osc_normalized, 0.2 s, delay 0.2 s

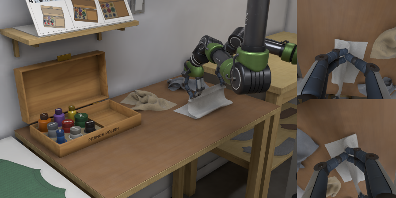R 449 -134 918, 0 0 -100, -99 13 0, 0, tips 0 -4 141, 12 6 144, -12 6 144. L 437 81 915, 0 0 -100, 99 15 0, 0, tips 0 5 142, 12 -5 144, -12 -6 144. Base. Camera -589 1193 1527, 70 -60 -39, -64 -77 1

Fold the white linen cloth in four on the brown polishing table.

[-0.082, 0.003, 0.025, 0.000, 0.000, 0.000, 1.00, 0.000, 0.000, 0.000, 0.000, 0.000, 0.000, 0.000, 0.000, 0.000, -0.106, -0.001, 0.018, 0.000, 0.000, 0.000, 1.00, 0.000, 0.000, 0.000, 0.000, 0.000, 0.000, 0.000, 0.000, 0.000, 0.000, 0.000, 0.000]
